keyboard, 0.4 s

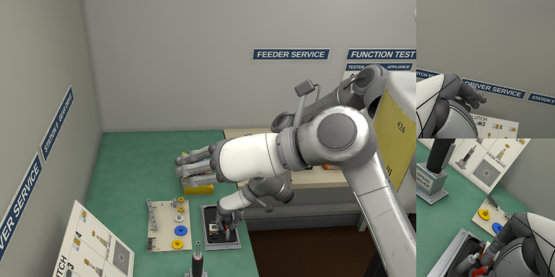R 100 930 822, -6 100 0, -99 -6 -10, 7, tips 16 34 134, 17 67 136, 7 46 74, -11 44 67. L 26 382 495, -32 67 67, 91 3 41, 104, tips 9 10 133, 25 -112 135, 7 -113 135, -11 -113 131. Camera 1776, 2 56 83, 100 -4 0

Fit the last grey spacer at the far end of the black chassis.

R> a13 r33 w9 z4 thumb 0 -2 0 index 0 3 0 middle 0 1 3 ring 0 0 1
